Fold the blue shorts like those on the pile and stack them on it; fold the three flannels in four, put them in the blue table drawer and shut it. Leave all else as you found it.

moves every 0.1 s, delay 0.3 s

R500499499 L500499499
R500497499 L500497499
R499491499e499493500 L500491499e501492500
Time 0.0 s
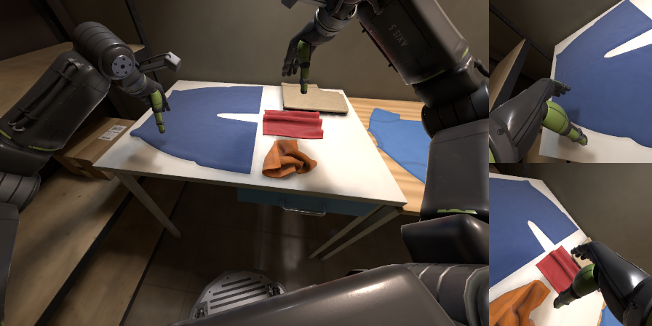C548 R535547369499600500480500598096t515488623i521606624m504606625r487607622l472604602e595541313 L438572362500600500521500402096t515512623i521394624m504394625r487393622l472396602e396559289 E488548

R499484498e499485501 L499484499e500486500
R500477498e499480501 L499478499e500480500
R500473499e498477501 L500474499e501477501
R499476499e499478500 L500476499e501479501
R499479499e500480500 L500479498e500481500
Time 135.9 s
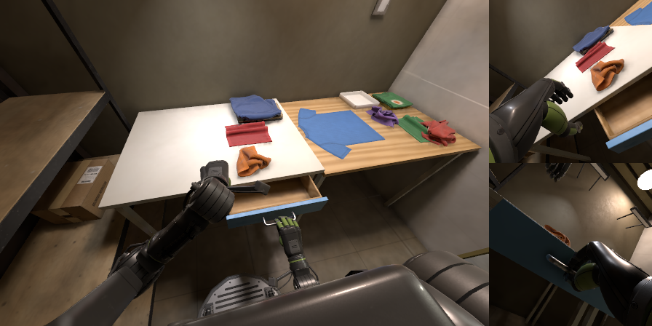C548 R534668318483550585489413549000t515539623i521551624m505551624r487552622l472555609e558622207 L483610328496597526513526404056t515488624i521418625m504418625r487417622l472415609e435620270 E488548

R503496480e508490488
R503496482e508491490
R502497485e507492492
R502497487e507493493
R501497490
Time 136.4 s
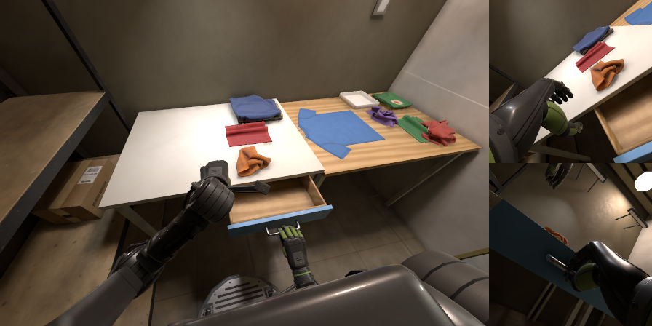C548 R536668308483550585489413549000t515539623i521551624m505551624r487552622l473555609e561617201 L483610328496597526513526404056t515488624i521418625m504418625r487417622l472415609e435620270 E488548

hold
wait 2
R501497492
R501497489e506494494
R502497486e509493494
R502497484e508492493
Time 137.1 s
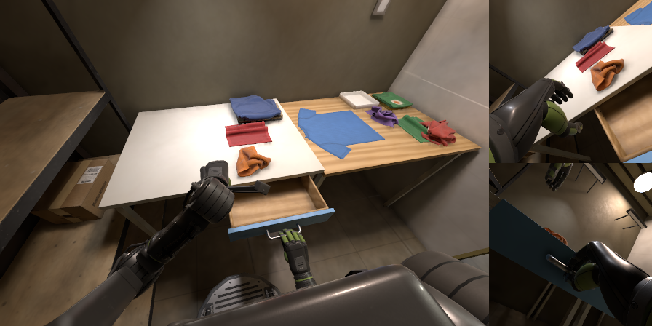C548 R537668306483550585489413549000t515539623i521551624m505551624r487552622l473555609e563616200 L483610328496597526513526404056t515488624i521418625m504418625r487417622l472415609e435620270 E488548

R502497483e508491492
R503497482e508491492
R503496481e508490491
R503497481e508490492
R503497482e508491493
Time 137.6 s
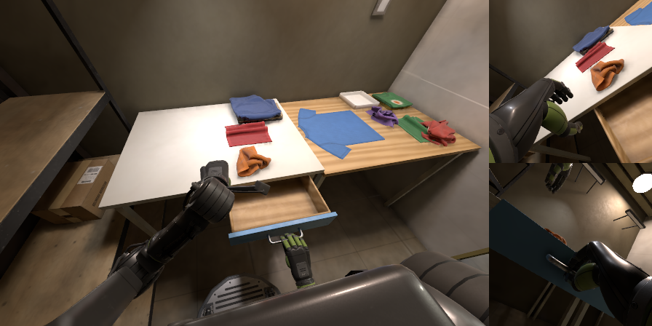C548 R538668301484550585489413549000t515539623i521551624m505551624r487552622l473555609e567613197 L483610328496597526513526404056t515488624i521418625m504418625r487417622l472415609e434620270 E488548

R502497484e508492494
R502497486e508493495
R501497488e507493496
R501497491
hold
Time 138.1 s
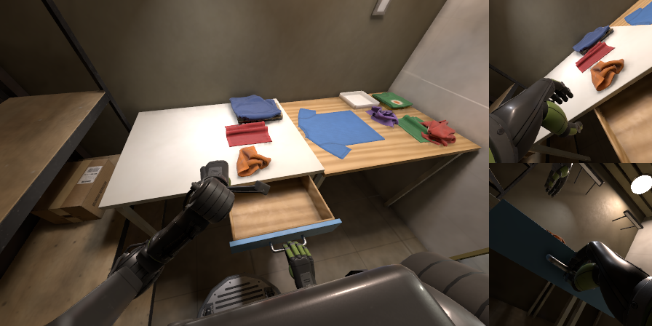C548 R539668295484550585489413549000t515539623i521551624m505551624r487552622l473555609e571611196 L483610328496597526513526404056t515488624i521418625m504418625r487417622l472415609e435620270 E488548

hold
hold
R500497493
R501497491e506495497
R501497489t503524489m500498499r501494497e509494498
R501497487e509494497
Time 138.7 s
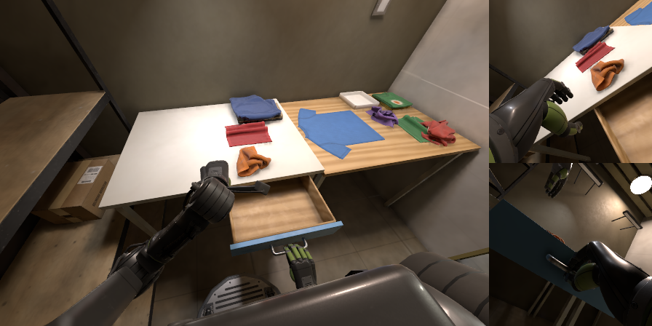C548 R539668293484550585489413549000t515539623i521551624m505551624r487552622l473555609e572610196 L483610328496597526513526404056t515488624i521418625m504418625r487417622l472415609e435620270 E488548

R502497486e508493496
R502497486e508493496
R502497486e507493497
R502497485e507493497
R502497486
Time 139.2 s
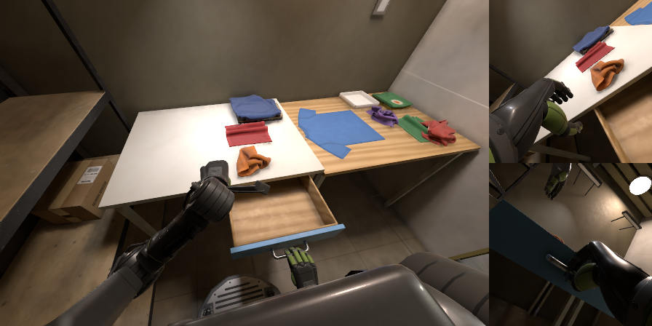C548 R540668290483550585489413549000t515539623i521551624m505551624r487552622l473555609e576608196 L483610328496597526513526404056t515488624i521418625m504418625r487417622l472415609e434620270 E488548

R501497487
R501497488
R501497490
hold
R500497494
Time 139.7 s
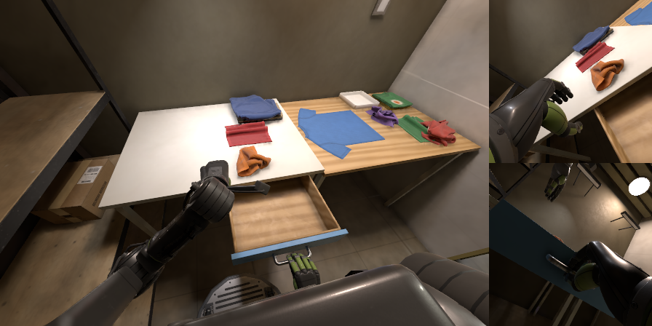C548 R541668285484550585489413549000t515539623i521551624m505551624r487552622l473555609e578606195 L483610328496597526513526404056t515488624i521418625m504418625r487417622l472415609e435620270 E488548

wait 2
Rt501512496i500495498m500499500r501497499l500498499
R500497495t500499500i500499500m500499500r500499500l500499500
R500497496t500498500i500502500m500502500r500502500l500502500
Rt500497500i500504500m500505500r500503499
Rt500495499i500509500m500508500r500515501l500511500
Rt500494500i500511501m500509500r500512499l499509500
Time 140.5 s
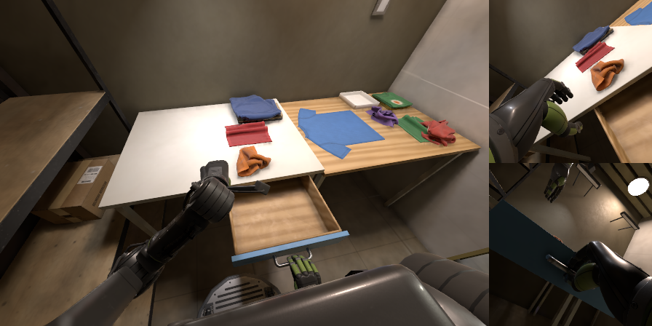C548 R541667284483549585490413548002t515535624i521553624m505552624r487553623l473555609e579606195 L483610328496597526513526404056t515488624i521418625m504418625r487417622l472415609e435620271 E488548

Rt500494501i500507501m500508501l500507500
Rt500494501i500507501m500509501r500505499l500507500
Ri500505500l500506500
Ri500504500
hold
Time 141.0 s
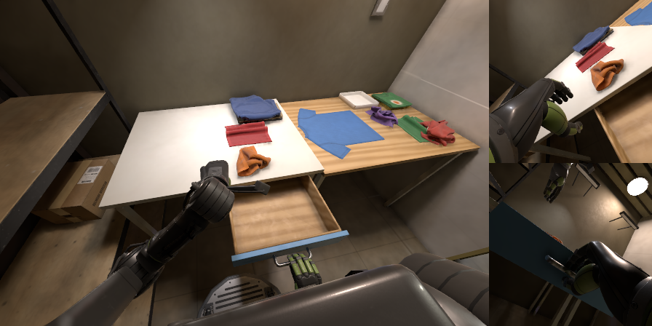C548 R541667283483550585490413549020t515528624i521564625m505563625r487566622l473566609e579605195 L483610328496596526513526404056t515488624i521418625m504418625r487417622l472415609e435620271 E488548

Rt500496500i500504500m499504500r501504500l500504500
Ri500504500
Rm500503500
hold
R499499499t500499500l500501500
R500497496
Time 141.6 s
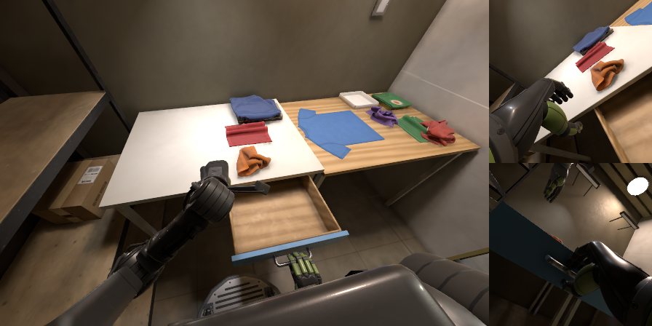C548 R541667283483550585490413549035t515522624i521572625m504572625r488573622l473574609e579605195 L483610328496596526513526404056t515488624i521418625m504418625r487417622l472415609e435620271 E488548

R501495491t500499500i500501500m500501500
R502494488
R502492487t500499500l500501500
R502490490
R501489494499500500500t500499500i500501500m500501500r500501500
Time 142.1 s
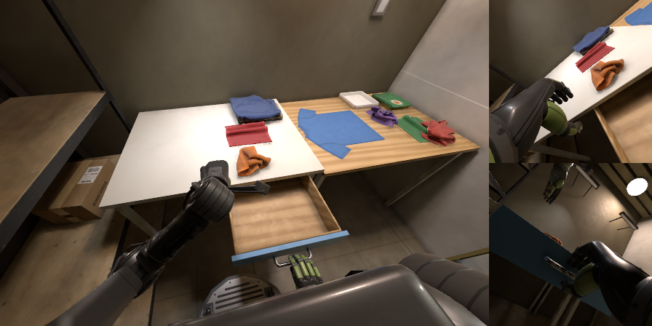C548 R542666280483550585490413549037t515521624i521573625m504573625r488573622l473575609e579603193 L483610328496596526513526404056t515488624i521418625m504418625r487417622l472415609e435620271 E488548

R501485499498500500500
R501481501497500500500t500499500r500501500l500501500
R501479501497500499500
R501476502498500499500t500499500i500501500m500501500r500501500l500501500e510481493
R501475503498500500500t500499500e527483505
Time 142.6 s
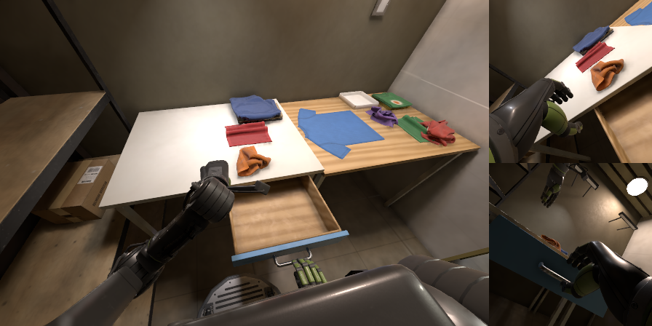C548 R543659277483552584490415551039t515520624i521574625m504574625r488574622l473576609e582596188 L483610328496596526513526404056t515488624i521418625m504418625r487417622l472415609e435620271 E488548

R501477503497500500500t500498500i500501500m500501500r500502500l500501500e546486522
R502481503497500499500e546489528
R503484505497500499500i500501500m500501500l500502500e536492527
R501485509497499499500e526493521
R500486514498498499500t500499500i500502500m500502500r500501500e518495517
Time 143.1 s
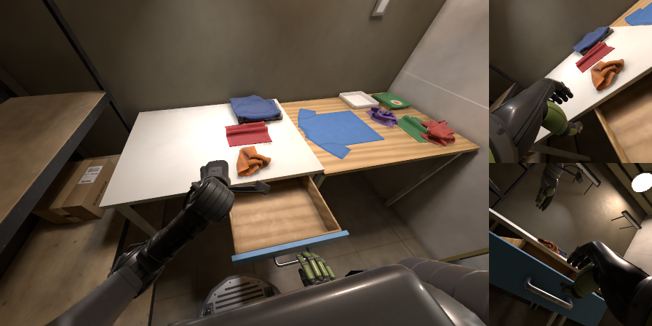C548 R543647278484556581489417555042t515518624i521575625m504575625r488576622l473578609e594588191 L483610328497596526513526404056t515488624i521418625m504418625r487417622l472415609e435620271 E488548

R500488520498499499500i500501500m500501500e515499517
R500488525498499500500t500498500i500501500m500501500r500502500l499501500e516502521
R499489528498498500500i500501500m500501500e516504525
R498490531498498499500l500501500e513505523
R498491533497499499500i500501500m500501500l500501500e506507517
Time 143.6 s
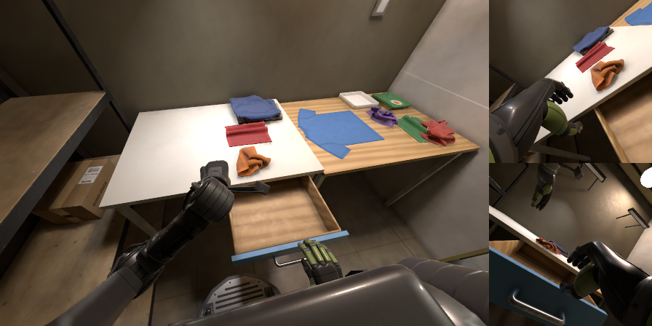C548 R544641285483561578487421559044t515517624i521577625m504577625r488577622l473579609e608585202 L483610328496596526513526404056t515488624i521418625m504418625r487417622l472415609e434620271 E488548

R498493533498499499500e502509511
R498495520499499499500
R499497507
hold
hold
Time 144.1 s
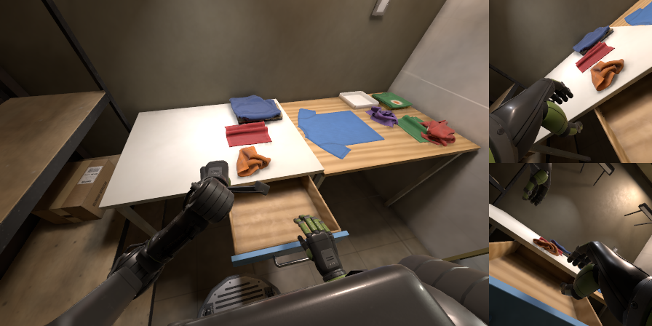C548 R544636302481564574484423562047t514516624i521578625m504578626r488578622l472581609e613589213 L483610328496597526513526404056t515488624i521418625m504418625r487417622l472415609e434620271 E488548

hold
hold
R499500500
hold
R499500501
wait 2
R499499500
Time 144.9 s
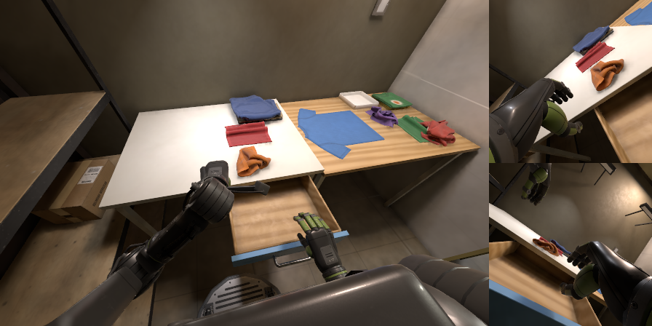C548 R544636302481564574484423562047t514516624i521578625m504578626r488578622l472581609e613589213 L483610328496596526513526404056t515488624i521418625m504418625r487417622l472415609e434620271 E488548

E506499
E524498
E552495
E583492
E612490
E635488
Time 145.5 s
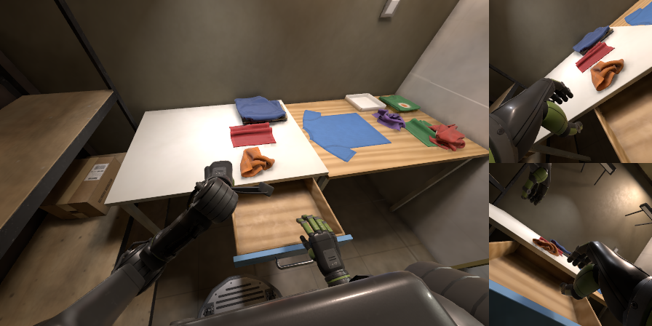C548 R550637298488564576490423563047t514516624i521578625m504578626r488578622l472581609e611589203 L491610329499596526505526404056t515488624i521418625m504418625r487417622l472415609e438620276 E493548

E650486
E657485
E656486
E646487
E627488
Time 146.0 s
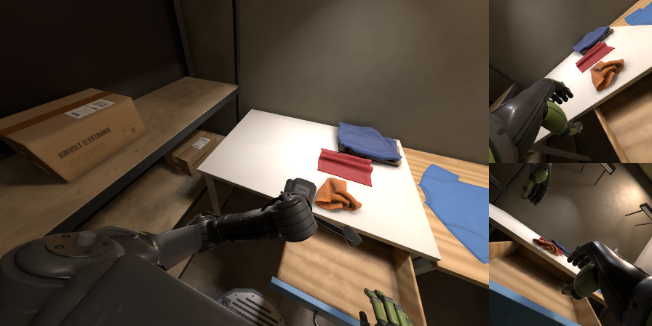C544 R580638247541564565534423555047t514516624i521578625m504578626r488578622l472581609e564591136 L556611310516596521440526424056t515488624i521418625m504418625r487417622l472415609e481621305 E534544

E601490
E570493
hold
hold
hold
